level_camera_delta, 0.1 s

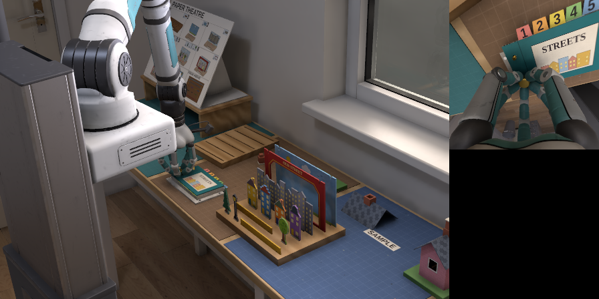R -181 893 1663, 0 100 0, -66 0 -75, 17, tips 0 -17 146, 16 -6 146, 10 13 145, -9 13 145, -16 -5 145. Base. Camera 929, -2 45 89, 100 5 0

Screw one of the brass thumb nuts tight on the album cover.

R500501499500551500485t500508496i488505494m494491495r506490495l511503495
